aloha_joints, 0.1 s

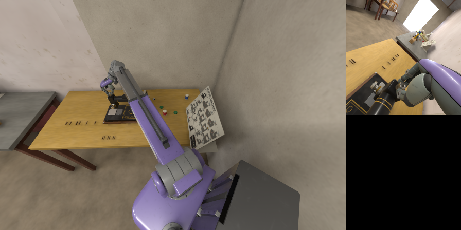R joints 24 94 218 37 -78 -70, 770 -185 1050, 5 3 -100, 73 68 5, 10, tips 15 35 122, 23 60 122, 6 59 123, -8 29 64, -17 31 57. Torso joints 697. Base. Head -55 52. Camera 0 109 1669, 35 -50 -79, -82 -58 0
[0.411, 1.640, 0.218, 0.645, -1.359, -1.215, 0.11, 0.015, 0.035, 0.122, 0.023, 0.060, 0.122, 0.006, 0.059, 0.123, -0.008, 0.029, 0.064, -0.017, 0.031, 0.057, 0.697, 0.000, 0.000, 0.000, -0.958, 0.908]

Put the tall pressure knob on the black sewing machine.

[0.387, 1.642, 0.186, 0.542, -1.187, -0.945, 0.00, 0.015, 0.047, 0.117, 0.023, 0.056, 0.121, 0.006, 0.050, 0.119, -0.008, 0.029, 0.063, -0.016, 0.031, 0.058, 0.696, 0.000, 0.000, 0.000, -0.958, 0.908]
